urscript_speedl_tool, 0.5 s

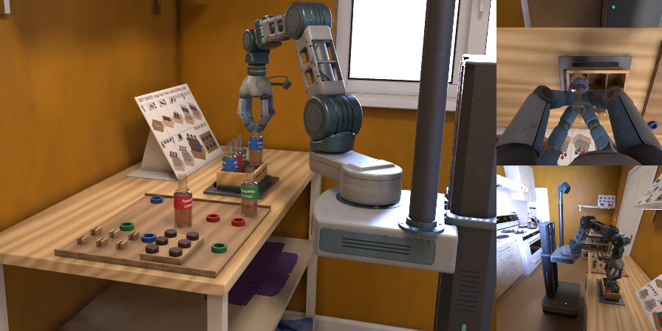R 29 343 1858, 0 100 0, -88 0 -48, 16, tips 0 -18 157, 18 0 158, 0 17 158, -18 0 157. Base. Camera 1331, 0 25 97, 100 -1 0

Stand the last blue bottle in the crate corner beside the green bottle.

speedl(in_tool([-0.001, 0.000, 0.025, 0.00, 0.00, 0.00]), a=5)
rq_move(254)
set_thumb([0.000, 0.000, 0.000])
set_index([0.000, 0.000, 0.000])
set_middle([0.000, 0.000, 0.000])
set_ring([0.000, 0.000, 0.000])
set_base([0.000, 0.000, 0.000])
